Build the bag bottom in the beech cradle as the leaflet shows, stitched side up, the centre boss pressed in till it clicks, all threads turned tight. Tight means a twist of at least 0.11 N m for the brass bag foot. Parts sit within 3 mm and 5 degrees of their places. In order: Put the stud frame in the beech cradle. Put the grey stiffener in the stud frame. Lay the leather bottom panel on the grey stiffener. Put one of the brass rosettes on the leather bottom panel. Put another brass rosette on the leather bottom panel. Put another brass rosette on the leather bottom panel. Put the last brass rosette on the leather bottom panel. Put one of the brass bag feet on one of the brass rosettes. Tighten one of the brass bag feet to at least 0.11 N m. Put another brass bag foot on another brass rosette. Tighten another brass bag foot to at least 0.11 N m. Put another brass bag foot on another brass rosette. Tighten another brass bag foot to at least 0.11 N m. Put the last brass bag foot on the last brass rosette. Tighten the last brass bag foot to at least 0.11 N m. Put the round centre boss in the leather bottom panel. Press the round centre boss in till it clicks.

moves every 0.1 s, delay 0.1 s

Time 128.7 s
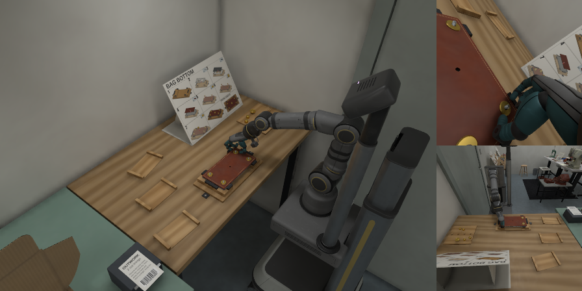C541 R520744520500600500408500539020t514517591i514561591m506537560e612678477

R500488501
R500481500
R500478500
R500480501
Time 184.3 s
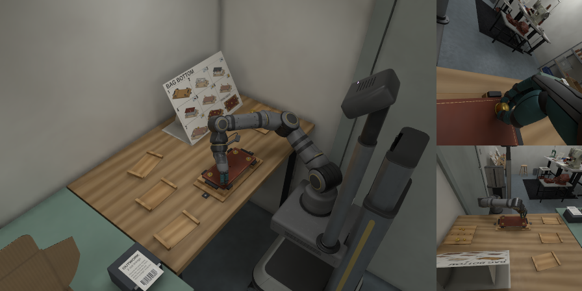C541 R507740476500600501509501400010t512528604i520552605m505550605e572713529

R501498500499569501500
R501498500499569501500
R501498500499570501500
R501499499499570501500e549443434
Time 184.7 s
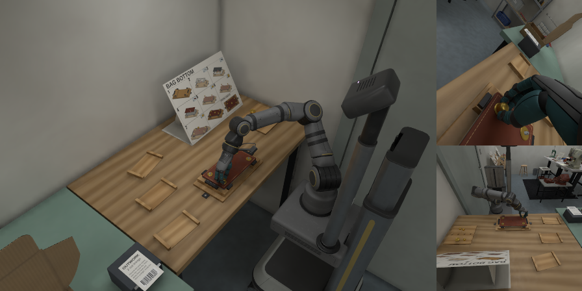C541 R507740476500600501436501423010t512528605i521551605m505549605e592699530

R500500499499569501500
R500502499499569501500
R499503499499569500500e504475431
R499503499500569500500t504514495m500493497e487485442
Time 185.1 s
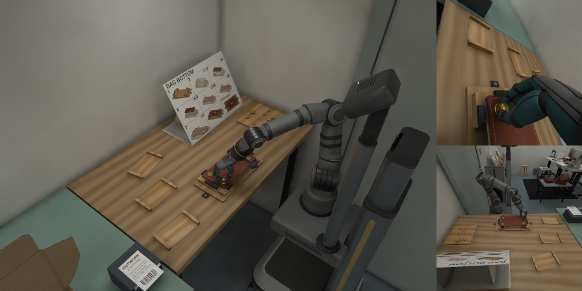C541 R507740476500600500400500501009t511528604i521551605m505549605e607682507

R498501499500570500500
R499498500501570501500
R499497500501570501500
R499497499501570501500
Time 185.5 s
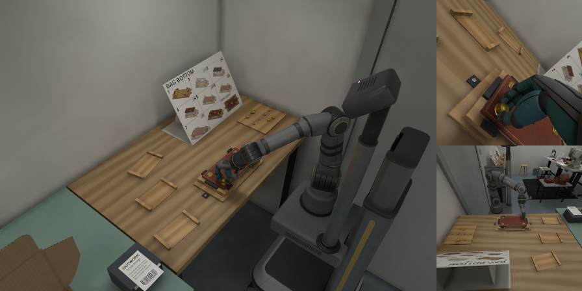C541 R507741476501600499423501564010t511527605i520550605m505549605e602678487

R499497499501570501500
R499498499501570501500t505516495m500495498
R499498499500569500500
R499499500500565500500e444542470
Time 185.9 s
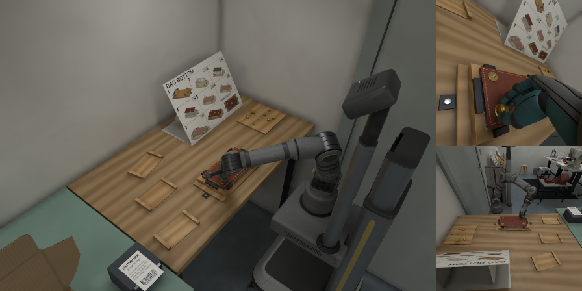C541 R507740476499600500502500600010t512527605i520550605m505548605e590684460

R499499500500547499500
R499499500500526499500
hold
hold
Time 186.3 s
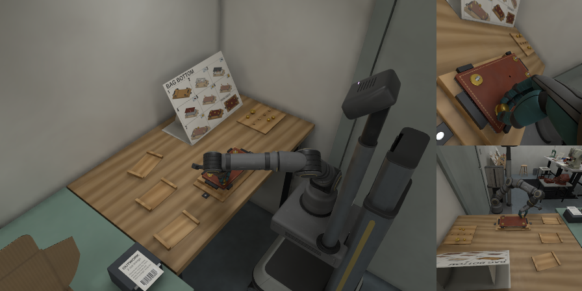C541 R507741476500600501550499587010t512527605i520550605m506549605e575695453

hold
hold
R500500501500500500500
hold
hold
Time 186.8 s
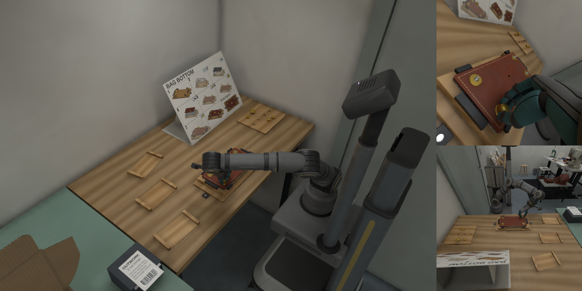C541 R507741476500600501552499586010t512527605i520550605m506549605e574696453

Rt506516495
R499499501499499500500t504510497i499497499m500497499
R499498501499497500500t501502500i500499500m500499500
R499497500499492501500t500499500i500501500m500501500
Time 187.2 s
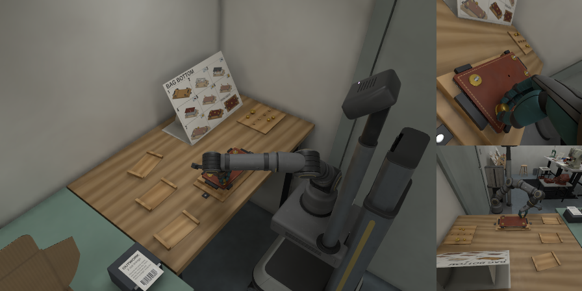C541 R507741476500600501552499586010t512527605i520550605m506549605e574696453

R499497500499486501500t500499500i500502500m500502500
R500497500499476500500t500499500i500502500m500503500
R500497500499462500500t500498500i500503500m500503500e534476511
R501498500500451500500t500496500i500503500m500504500
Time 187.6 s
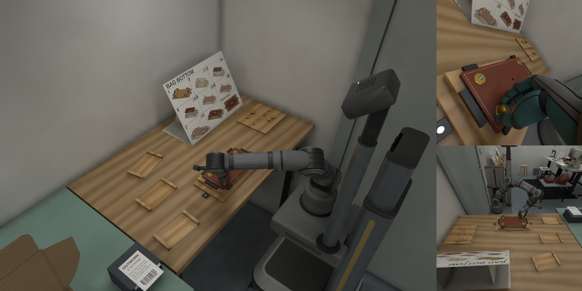C541 R507741476500600500536500593015t512525605i520552605m506552605e578694453

R501499500500448500500t500497500
R501500500500450500500e538472538
R500500500500453500500t501500500i500501500m500501500
R500500500500460500500t501501500
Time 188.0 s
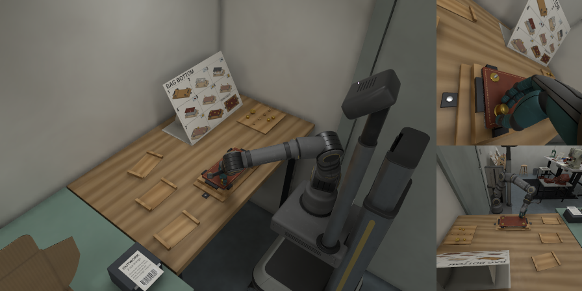C541 R507740476500600500480500598021t511522605i520555605m506555605e591684461

R500500500500473500500
hold
hold
hold
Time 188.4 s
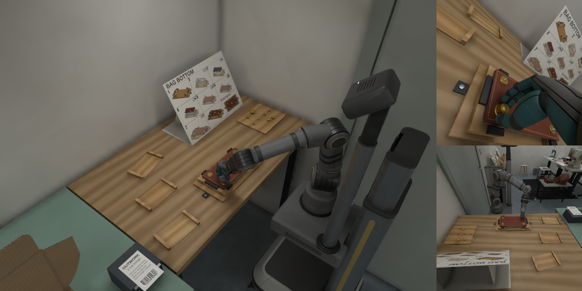C541 R507740476500600500452500588020t512522605i520555605m506555605e597679472

hold
R500499501500501500500t500506500i500496500m500495500
R500499501500502500500t500507500i500495500
R500499501500504500500t500507500m500495500
R500500501500506500500t500503500i500495500m500499500
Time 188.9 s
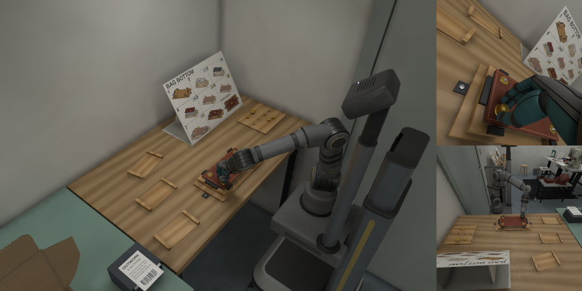C541 R507740475500600500452500588014t512526605i520553605m506553606e597679472

R500500501500509500500t501505499i499499500m500498499
R500500501500513500500t501510497i499497499m499495498
R500500501500524500500t502515495i498495498m499493497e485510474
R500499501500536500500t502511496i499495498
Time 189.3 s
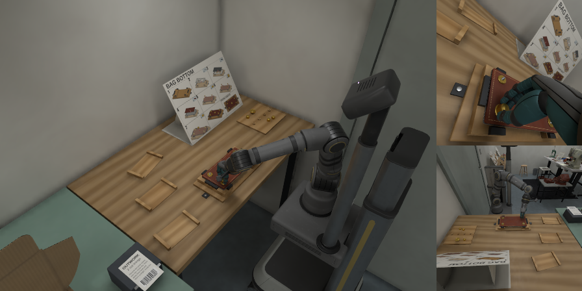C541 R507740475500600500463500593011t512528605i520551606m505552606e596681468

R500499501500546500500
R500500501500551500500m500494498e459530465
R500500501500553500500t502511497
R500500501499551500500t502512496i499495498m500494497
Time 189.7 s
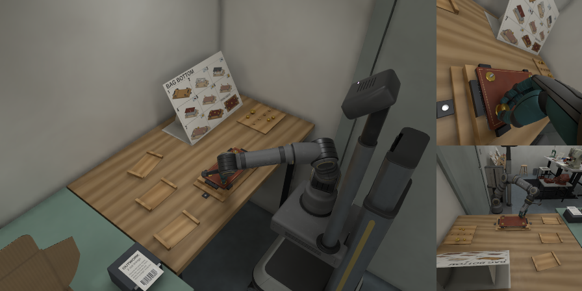C541 R507740476500600500513500599010t512528605i520551605m505551606e587687456

R500500501499537500500t502514496i499494498m500493497
Rt502515495
R501499501500508500500
Rt503514495m499492497
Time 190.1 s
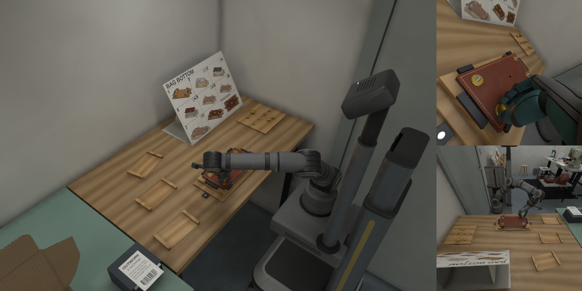C541 R507740475500600500550500587010t511529605i520550605m506552605e575696452

hold
R500499501
R500499501500499500500t502507498i499497499m500496498
R500499501500497500500t500500501i500499500m501500500
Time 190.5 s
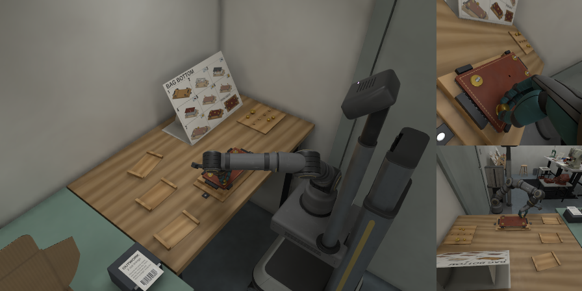C541 R507740475500600500551500586010t511529604i520550605m505551606e575696452

R500499501500492500500t500499500i500501500m501501500
R500499501500485500500t500499500i500502500m500502500
R500500501500474500500t500498499i500503500m500502500e523482506
R500499501500460500500t500497500i500503500m500503500
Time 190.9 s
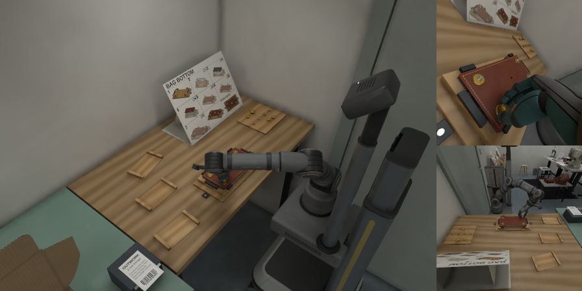C541 R507740476500600500542500591014t511527605i520552605m506554606e577695452

R501499501500448500500t500496500i500503500m500504500
R501499500500440500500i500501500m500502500e548465540
R501500500500437500500t501498500
R500501501500436500500
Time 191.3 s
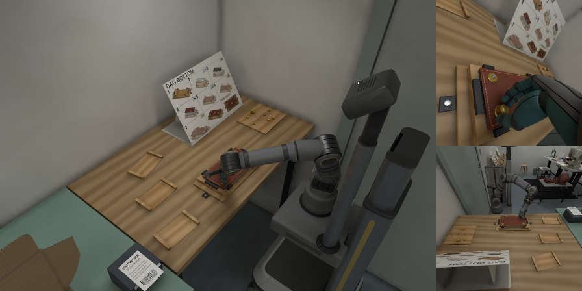C541 R507740476500600500486500599021t511523605i520555605m506557606e589685458

R500501500500436500500i500501500m500499499
R500502500500437500500t501500499e522493592
R500501500500448500500t501500500
R500500500500467501500
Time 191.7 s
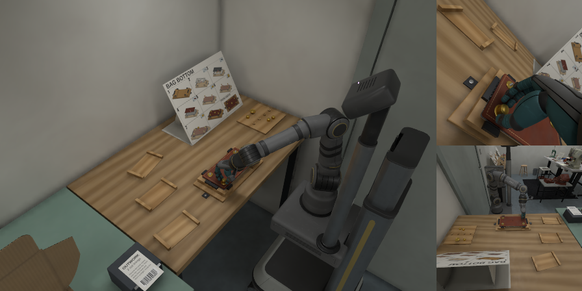C541 R507740476501600500424500565021t512523604i521556605m506556605e600678485

hold
hold
hold
hold
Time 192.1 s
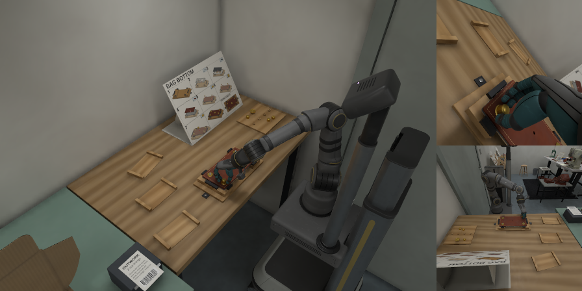C541 R507740475500600500412500548021t512522605i521556605m506556605e603679496

R500499502500501500500t500504499i499498500m500498500
R500499502500502500500t500506499i499495500m500496500
R500499501500504500500t500506500
R500500501500506500500t500499500i500495500m500496500
R499500501500509500500i500495500m500496500
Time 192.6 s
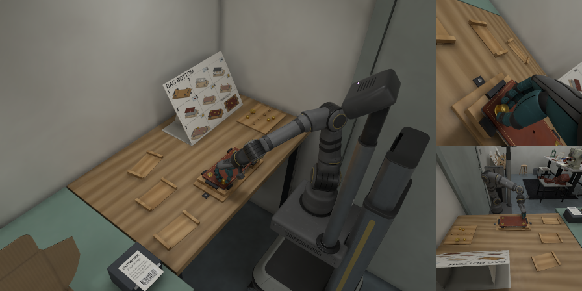C541 R507740475500600500413500549014t512526604i520552605m505553605e603679496

R500500501500513500500t501505499i500498500m500499500
R500500500500524500500t502514496i499495498m500496498
R500499500499535500500t502518495i499495497m499495497
R500500501500542500500t502516495i499494497m499494497
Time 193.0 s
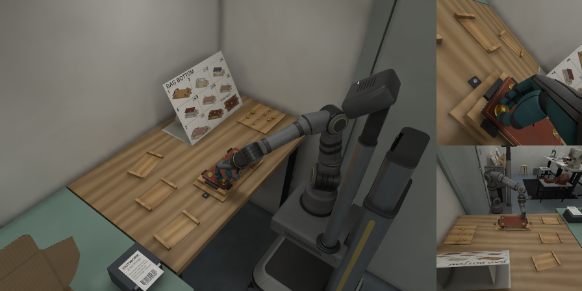C541 R507740476500600500424500565011t512527604i520550605m506551605e601678490

R500499501500543500500i499493498m499493497e483509433
R500499501500543500500i499494498
R500499501500542500500
R500499501500542500500e471522456
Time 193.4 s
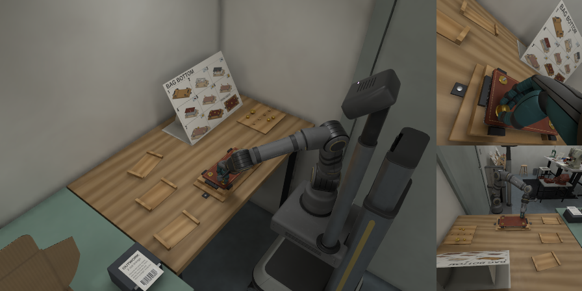C541 R507740476500600500464500593010t511528604i520549605m505552605e597680469

R500499501500541500500
R500500501500541500500
R500500501500541500500
R500500501500542500500t507514496m500491497
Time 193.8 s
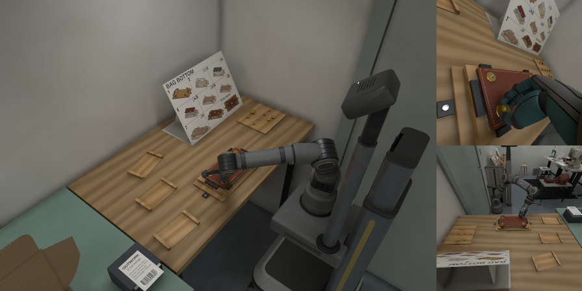C541 R507740476500600500510500599009t509529604i520548604m505552605e587687456

R500499501499540500500e464524493
R500500501499528499500t508515495m500490496
R501499501499515499500t509517494i498494498m500489495
R501499501t509519493i498493497m500488494
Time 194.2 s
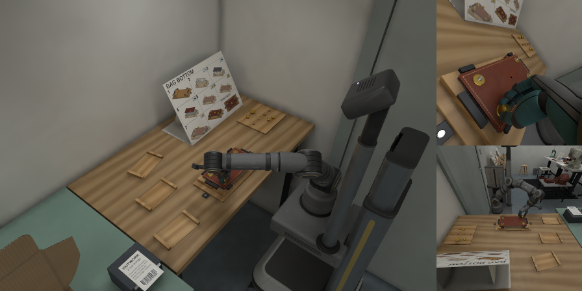C541 R507740476500600500548500588008t509529604i520548604m505552606e576695452

R501499501500502500500t509519492i498493497
Rm499487493
Rt509520492
hold
R501499501500499500500t505510497i499497499m499493497
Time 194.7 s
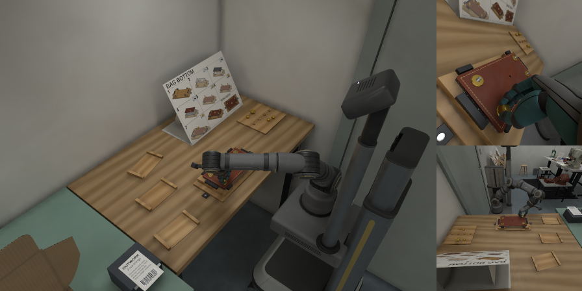C541 R507741476500600500551500586008t509529604i520547604m506552605e574696452

R501498500500497500500t500501500i500501500m501500500
R501498500500492500500t500499500m500501500
R501499500500486500500t500499500i500502500m500502500
R501499500500474501500t501498500i500502500m500502500
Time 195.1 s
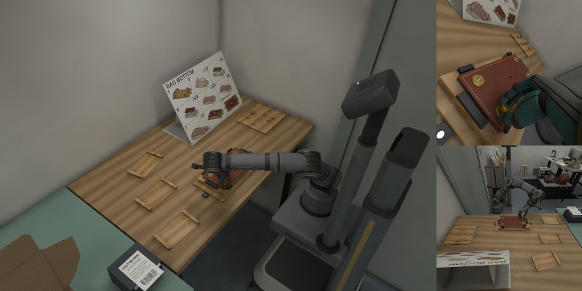C541 R507740476500600500546500589012t508527604i521549605m506554606e575696452

R501499501500460501500t501498500i500502500m500502500e536473512
R501499501500449500500t501497500i500502500m500503500
R501499501500443500500m500501500
R500500501500442500500e543468553
